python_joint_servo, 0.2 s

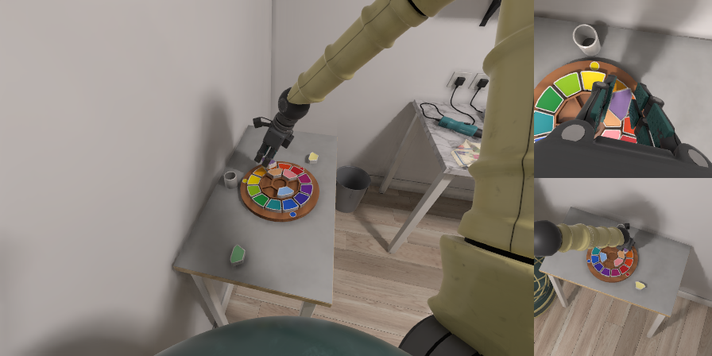R joints 143 24 12 114 -27 -18 -31, 734 -211 92, 25 28 -92, 74 -68 0, 33. Torso joints 537. Base. Camera 128 -26 609, 68 -22 -70, -30 -95 0
arm.servo_j([2.487, 0.426, 0.212, 1.989, -0.471, -0.323, -0.539])
arm.gripper.move(0.033)
torso.move(0.537)
base.move(0.000, 0.000, 0.000)

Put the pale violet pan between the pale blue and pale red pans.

arm.servo_j([2.562, 0.261, 0.075, 2.094, -0.333, -0.155, -0.286])
arm.gripper.move(0.025)
